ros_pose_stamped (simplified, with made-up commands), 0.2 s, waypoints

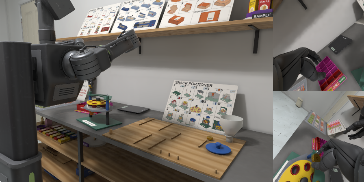R 451 176 244, -1 0 -100, 40 92 0, 15, tips 13 20 105, 13 57 105, 5 38 53, -8 35 47, -18 35 43. L 567 279 329, 0 0 -100, -100 0 0, 32, tips 12 -17 105, 20 -62 106, 5 -61 105, -8 -34 55, -18 -33 50. Base. Camera -444 -788 420, 82 55 -16, 56 -83 1
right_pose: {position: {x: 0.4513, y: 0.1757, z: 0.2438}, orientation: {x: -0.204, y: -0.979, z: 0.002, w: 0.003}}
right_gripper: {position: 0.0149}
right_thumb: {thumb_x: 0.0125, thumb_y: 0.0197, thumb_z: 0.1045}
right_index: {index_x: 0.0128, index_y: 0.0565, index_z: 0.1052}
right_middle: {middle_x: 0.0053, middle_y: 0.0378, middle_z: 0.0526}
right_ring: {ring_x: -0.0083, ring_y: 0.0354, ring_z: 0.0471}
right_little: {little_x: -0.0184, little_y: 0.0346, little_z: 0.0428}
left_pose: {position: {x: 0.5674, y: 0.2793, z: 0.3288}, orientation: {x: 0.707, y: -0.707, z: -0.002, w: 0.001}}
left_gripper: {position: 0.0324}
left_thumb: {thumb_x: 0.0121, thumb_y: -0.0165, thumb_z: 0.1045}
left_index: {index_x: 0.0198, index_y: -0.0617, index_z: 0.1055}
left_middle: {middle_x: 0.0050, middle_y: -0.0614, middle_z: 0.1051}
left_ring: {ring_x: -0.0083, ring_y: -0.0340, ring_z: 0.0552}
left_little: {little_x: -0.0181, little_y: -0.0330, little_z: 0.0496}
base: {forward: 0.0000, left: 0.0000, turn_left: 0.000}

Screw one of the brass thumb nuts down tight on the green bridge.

right_pose: {position: {x: 0.4481, y: 0.1753, z: 0.2458}, orientation: {x: -0.204, y: -0.979, z: 0.001, w: 0.001}}
right_gripper: {position: 0.0005}
right_thumb: {thumb_x: 0.0136, thumb_y: 0.0305, thumb_z: 0.1020}
right_index: {index_x: 0.0137, index_y: 0.0462, index_z: 0.1026}
right_middle: {middle_x: 0.0053, middle_y: 0.0373, middle_z: 0.0533}
right_ring: {ring_x: -0.0084, ring_y: 0.0351, ring_z: 0.0473}
right_little: {little_x: -0.0180, little_y: 0.0342, little_z: 0.0433}
left_pose: {position: {x: 0.5640, y: 0.2790, z: 0.3315}, orientation: {x: 0.707, y: -0.707, z: -0.002, w: 0.000}}
left_gripper: {position: 0.0322}
left_thumb: {thumb_x: 0.0122, thumb_y: -0.0165, thumb_z: 0.1045}
left_middle: {middle_x: 0.0050, middle_y: -0.0611, middle_z: 0.1050}
left_ring: {ring_x: -0.0084, ring_y: -0.0340, ring_z: 0.0551}
left_little: {little_x: -0.0179, little_y: -0.0331, little_z: 0.0493}
base: {forward: 0.0341, left: 0.0143, turn_left: 0.035}
